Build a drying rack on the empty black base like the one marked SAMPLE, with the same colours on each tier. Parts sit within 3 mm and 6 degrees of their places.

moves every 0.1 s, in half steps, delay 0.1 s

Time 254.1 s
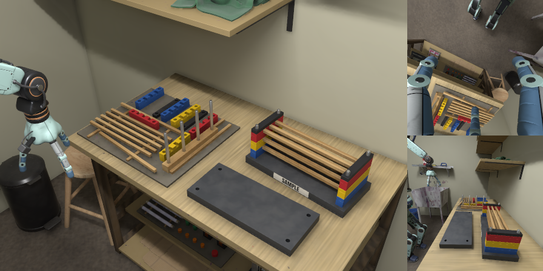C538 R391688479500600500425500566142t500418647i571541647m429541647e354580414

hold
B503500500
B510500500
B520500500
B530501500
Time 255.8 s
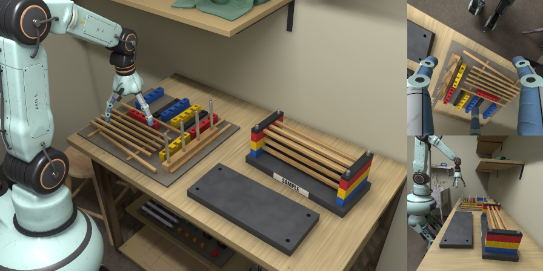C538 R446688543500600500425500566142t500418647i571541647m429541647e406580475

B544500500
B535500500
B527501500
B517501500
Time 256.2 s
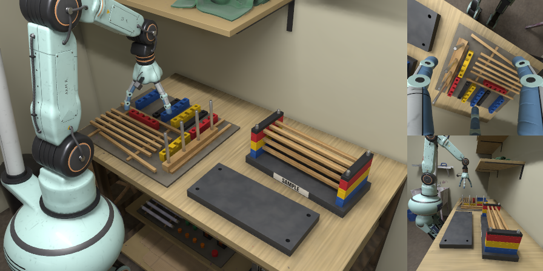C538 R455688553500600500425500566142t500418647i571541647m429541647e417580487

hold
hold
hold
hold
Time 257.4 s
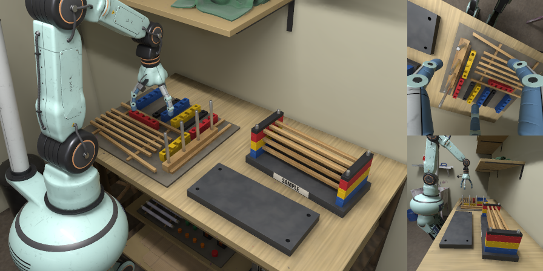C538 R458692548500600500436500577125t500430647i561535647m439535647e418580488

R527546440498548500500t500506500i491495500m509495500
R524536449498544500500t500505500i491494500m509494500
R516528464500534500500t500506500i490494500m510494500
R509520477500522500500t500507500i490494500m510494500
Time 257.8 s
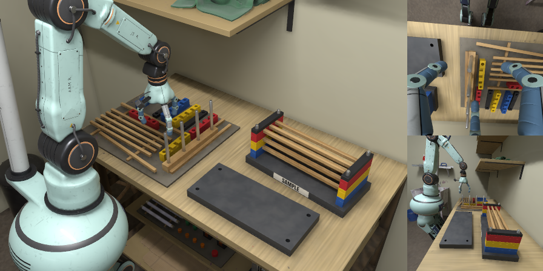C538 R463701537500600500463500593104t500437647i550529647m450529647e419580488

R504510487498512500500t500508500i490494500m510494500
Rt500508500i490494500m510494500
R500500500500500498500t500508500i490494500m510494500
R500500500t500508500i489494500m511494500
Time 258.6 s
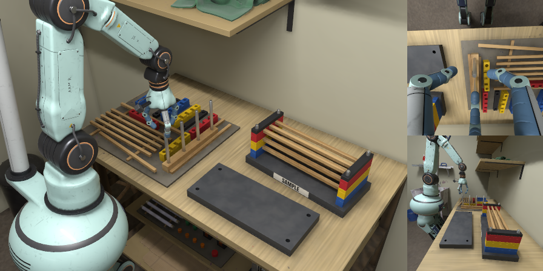C538 R463702535500600500468500595053t500459647i527516647m473516647e419581488

R500526500t500512500
R502544500t500502500i495497499m505497499
R502560500t500505498i492495497m508495497
R500560500t500502499i498499499m502499499
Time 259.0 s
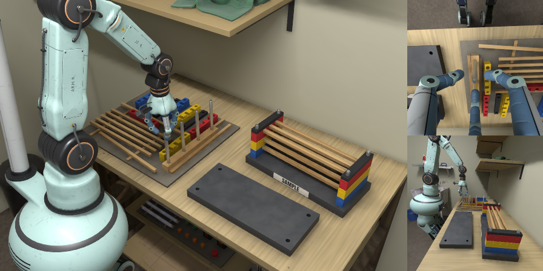C538 R464711535500600500468500595040t500467647i522513646m478513646e425582494

R500550500t500507499i496498499m504498499
R500538498t500499501i503502501m497502501
R500532498t500502500i498499500m502499500
R500522500t500500501i504502501m496502501
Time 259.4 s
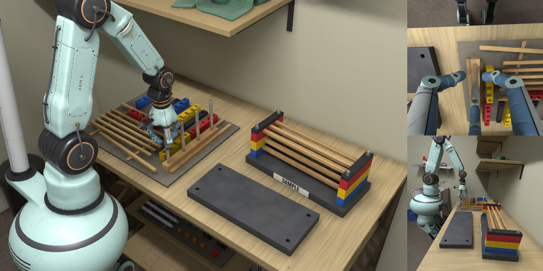C538 R464721535500600500468500595035t500471646i520512646m480512646e430585500

R500510500
Ri504502501m496502501
hold
Rt500512500i490495500m510495500
Ri490494500
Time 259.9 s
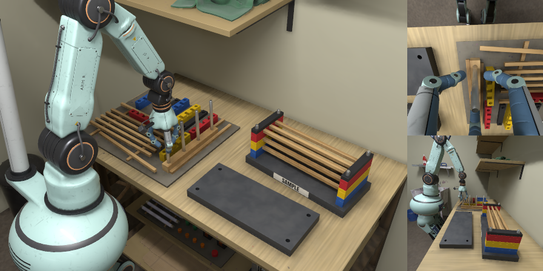C538 R464722535500600500468500595039t500472647i524514647m476514647e431586501

Rt500513500i489494500m511494500
Rt500503499i497498499m503498499
Rt500506497i493496496m507495496
Rt500502499i498499499m502499499
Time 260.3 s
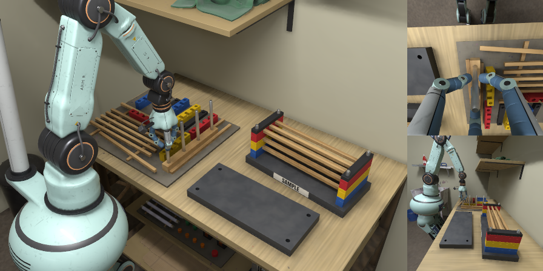C538 R464722535500600500468500595014t500485646i513507646m487507646e431586501

Rt500505499i494497498m505497498
Rt500507498i492495497m507496497
Rm508495496
hold
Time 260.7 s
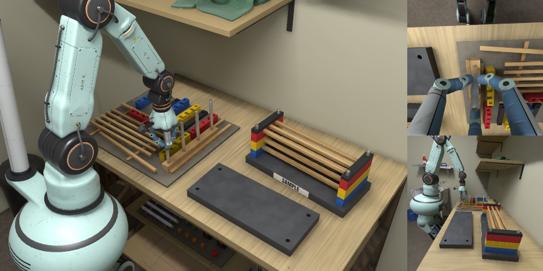C538 R464721535500600500468500595008t500488646i510506645m489506645e431586501

R500488500
R500468502
R500456502i493496496
R500456500
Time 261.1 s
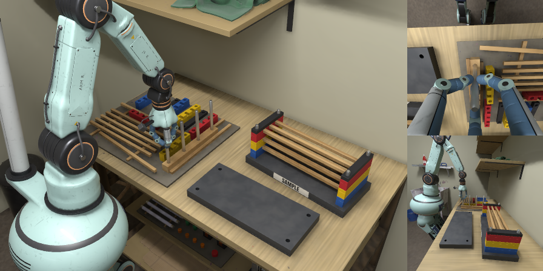C538 R464717535500600500468500595008t500488646i510506645m490506645e427584497

R500470500
R500486500
hold
hold
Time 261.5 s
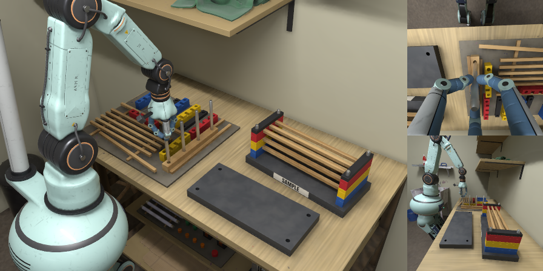C538 R464712535500600500468500595008t500488646i510506645m490506645e425583494

hold
R519494488
R541486475
R566488461500502500500
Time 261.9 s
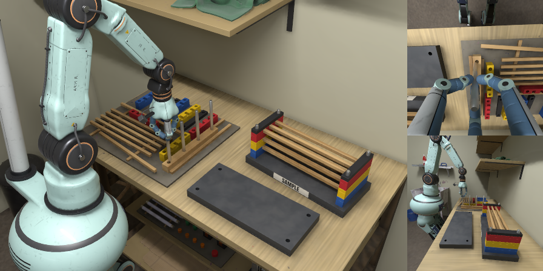C538 R470710532500600500468500595008t500488646i510506645m490506645e425582493

R585496453500504500500
R592502448498504500500
R596502446498504500500
R594502446
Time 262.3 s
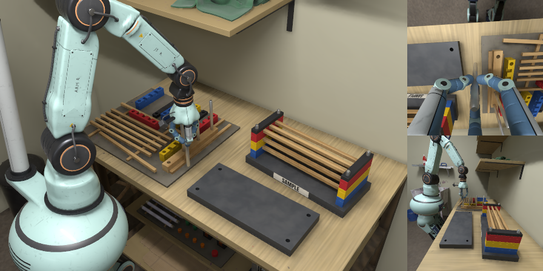C538 R487710522499600500471500596008t500488646i510506645m490506645e433585494

R596502444500502498500
R594502446
R596502446498502498500
R596502446
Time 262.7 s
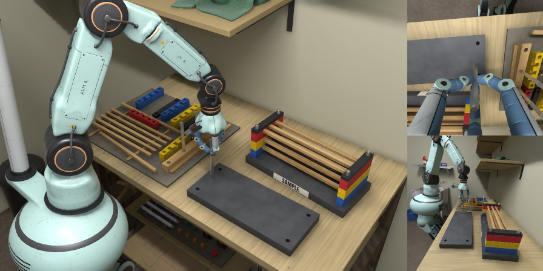C538 R510710508499600500472500596008t500488646i510506645m490506645e445589493

R596500446
R596500446m507497497
R594500448498502498500
R596498448
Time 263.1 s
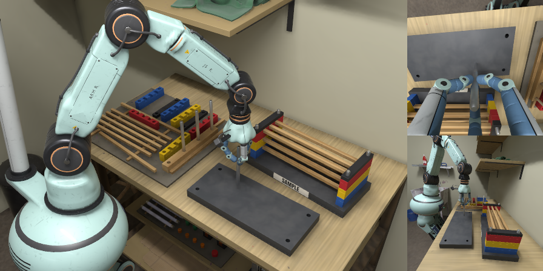C538 R530710496499600499473501596008t500488646i510506645m490506645e459596490

R594498448500502498500
R594500448500504498500
R596500446500506498500
R596500446498506498500
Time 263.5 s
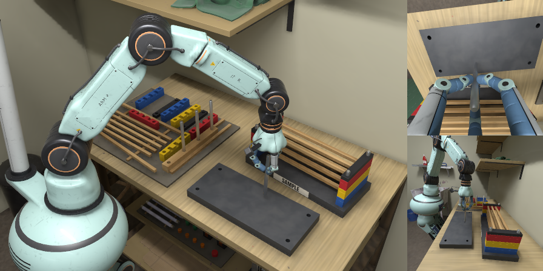C538 R548710486499600499476501597008t500488646i510506645m490506645e472606485

R594502446498506498500
R592506448500506498500
R587508453500506500500
R568514463
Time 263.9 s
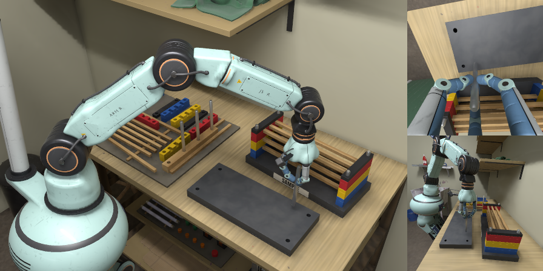C538 R570711474498600498480501598008t500488646i510506645m490506645e486622479

R542518479500502498500
R519510490
hold
hold
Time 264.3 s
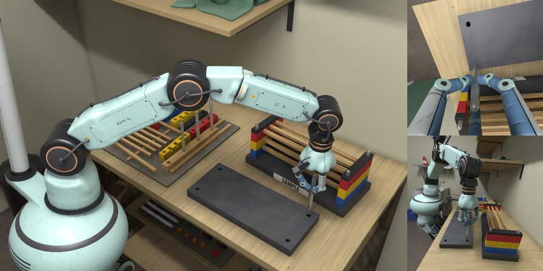C538 R573713471499600498481502598008t500488646i510506645m490506645e490629476

hold
R502506502501500496500
R502510504
R500510502502500498500
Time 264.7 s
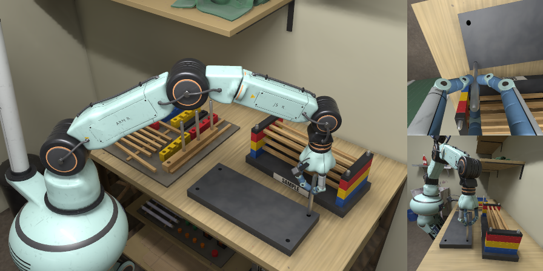C538 R574715472501600499481501598008t500488646i510506645m490506645e489628477

R500510502
R502514500
R500518500
R500514500
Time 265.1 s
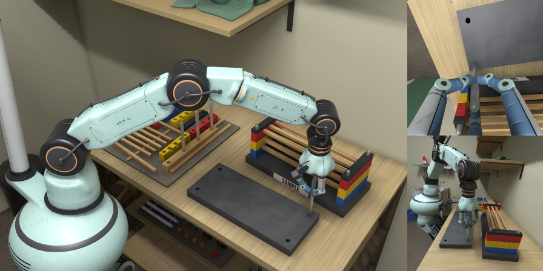C538 R574718472501600499481501598008t500488646i510506645m490506645e490629477

R500504500
hold
hold
R500510500i493497496m507496496
R500518500
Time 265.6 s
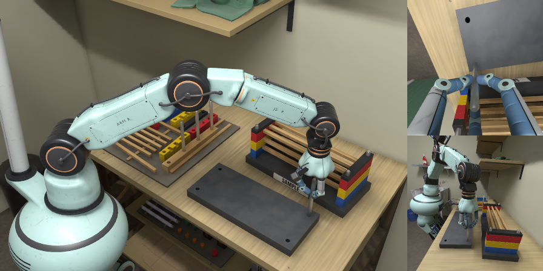C538 R574718472501600499481501598008t500488646i510506645m490506645e490630477

R500520500
R500516500
R500512500
hold
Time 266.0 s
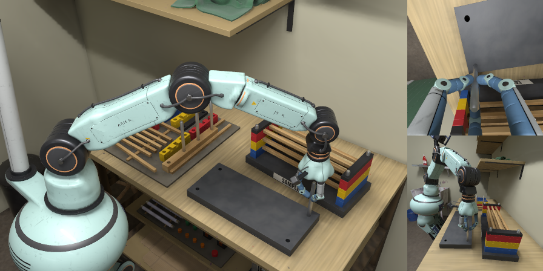C538 R574722472501600499481501598007t500488646i510506645m490506645e491631477

hold
Rt500503499i496498499m503498499
Rt500499500i499500500m501500500
Rt500498500i502501500m498501500
Rt500496500i504502500m496502500
Rt500491500i508505500m492504500
Rt500491501i508505501m492505501
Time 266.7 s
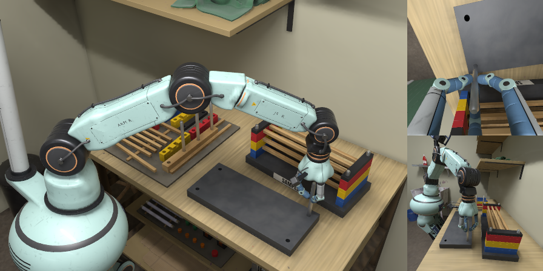C538 R574723472501600499481501598016t500484646i514508645m486508645e491631477

Ri506503501
Rm497502501
R500488500t500494500i506503501m495503501
R500466500
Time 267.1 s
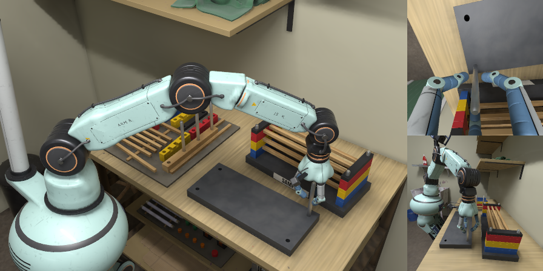C538 R574723472501600499481501598029t500477647i519511646m480511646e491631477

R500442500m496502500
R500424500
R500428500
R500442500
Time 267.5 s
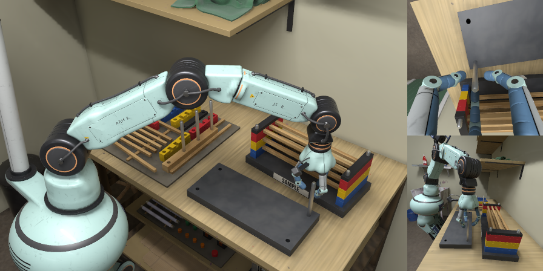C538 R574708472501600499481501598040t500472647i524514647m476514646e488626476

R500466500
R500486500
hold
hold
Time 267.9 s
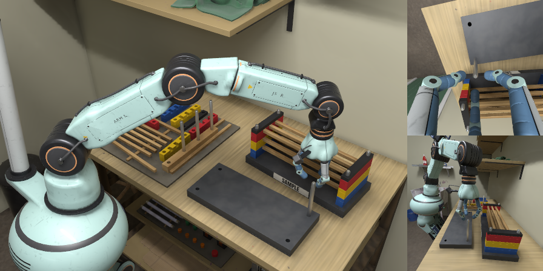C538 R574703472501600499481501598040t500472647i524514647m476514646e487625476

R500500500
R500498502
Re496514499
R500498500e494526499
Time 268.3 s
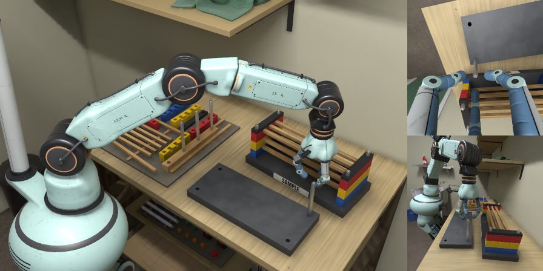C538 R574703472501600499481501598040t500472647i524514647m476514646e487625476

Re494536497
Re494536497
Re496538497
R502502502e498536496
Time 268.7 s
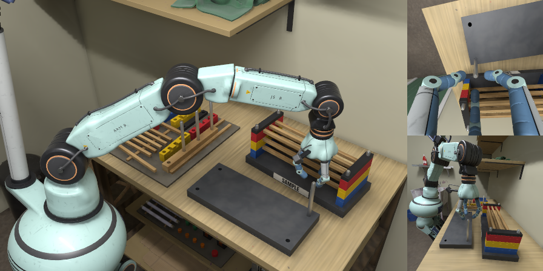C538 R574703472501600499481501598040t500472647i524514647m476514646e486633476

Re498532498
R500502500e498524498
Re498514498
hold
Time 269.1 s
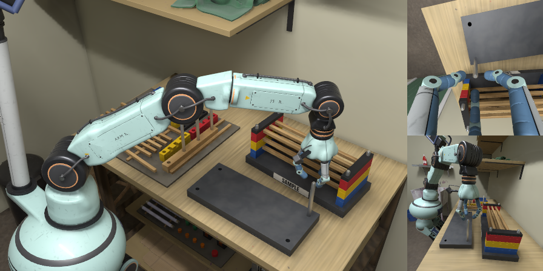C538 R574703472501600499481501598040t500472647i524514647m476514646e486639475

hold
hold
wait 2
R483492512
R463484529
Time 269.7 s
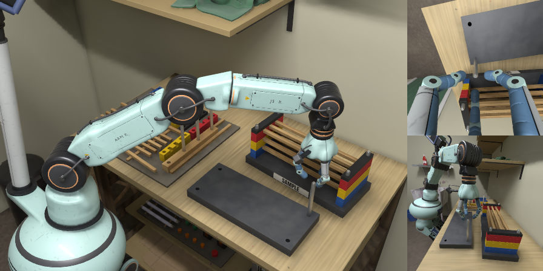C538 R573703472501600499481501598040t500472647i524514647m476514646e485637476

R439484546
R423492558500498500500
R416498565
R414502565
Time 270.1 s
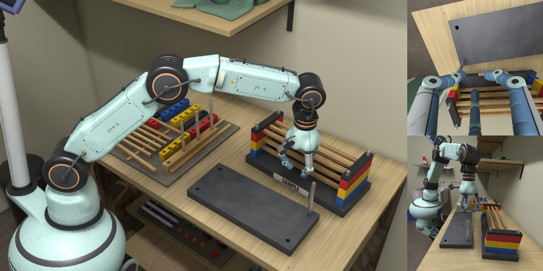C538 R560701483502600499480501598040t500472647i524514647m476514646e471621483

R414504567500498502500
R416504565
R416502565500496502500
R414502565500496502500
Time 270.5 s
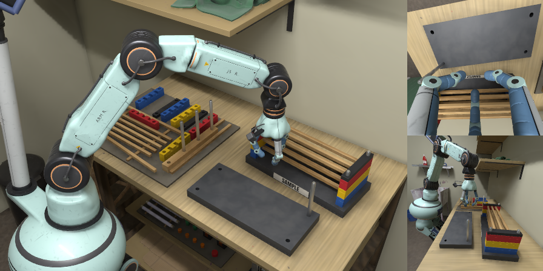C538 R541701497502600499479501598040t500472647i524514647m476514646e457609489

R416500565500496502500
R416498565500496502500
R416498565500494502500
R416498565
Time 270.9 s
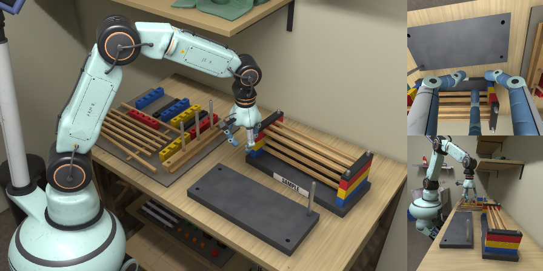C538 R523701512501600499476501597040t500472647i524514647m476514646e443603492

R416496567502496502500
R418494567502496502500
R420494567500496502500
R418496569500496502500
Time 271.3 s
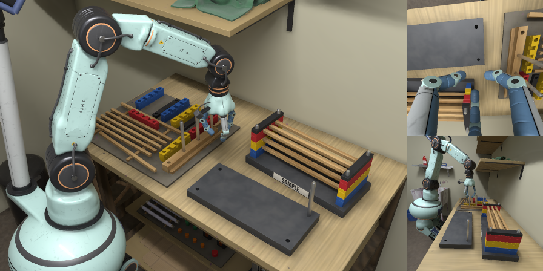C538 R505700526501600500473501596040t500472647i524514647m476514646e432599493

R418496569500496502500
R420496569
R422500568502498502500
R427506564502496502500
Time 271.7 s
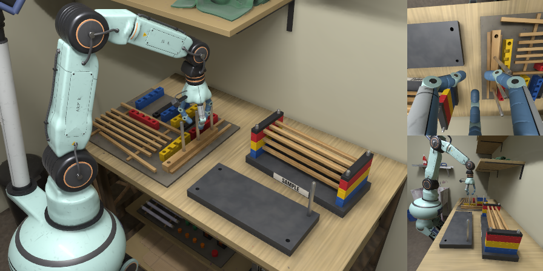C538 R485700543501600499470501595040t500472647i524514647m476514646e426597493

R445512547
R466518531
R484514514
R497504504
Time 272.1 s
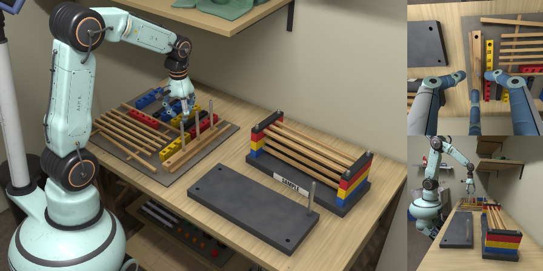C538 R477702551501600500469501595040t500472647i524514647m476514646e425597495

hold
hold
R500518500
R500538500
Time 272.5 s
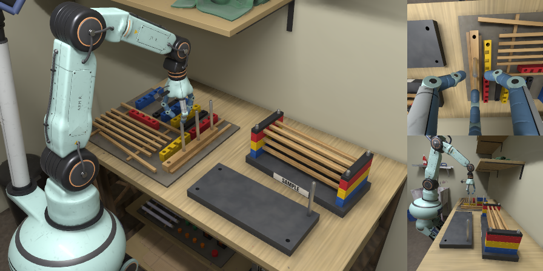C538 R476704551500600500469500595040t500472647i524514647m476514646e426597495

R500554500
R500560498
R500554498
R498544498
